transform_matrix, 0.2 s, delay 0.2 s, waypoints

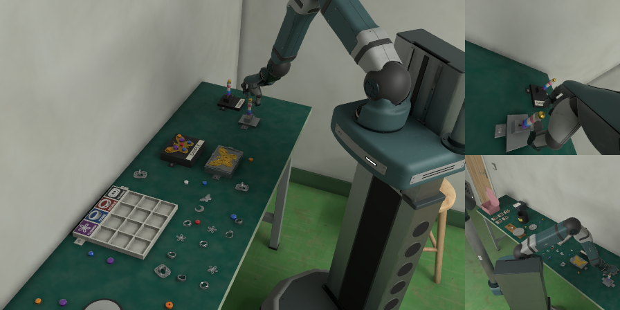R 114 -575 93, 0 -5 -100, 7 -100 5, 20, tips 17 22 107, 17 71 108, 7 43 73. Base. Camera 965 846 1083, -39 -70 -60, -89 45 6
matrix: 0.998 0.066 0.004 0.114 0.066 -0.997 -0.049 -0.575 0.001 0.049 -0.999 0.093; gripper: 0.020; thumb: 0.017 0.022 0.107; index: 0.017 0.071 0.108; middle: 0.007 0.043 0.073
base: 0.000 0.000 0.000

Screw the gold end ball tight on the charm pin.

matrix: 0.997 0.077 0.000 0.114 0.077 -0.996 -0.053 -0.575 -0.004 0.053 -0.999 0.113; thumb: 0.017 0.022 0.106; middle: 0.006 0.043 0.074
base: 0.000 0.000 -0.001
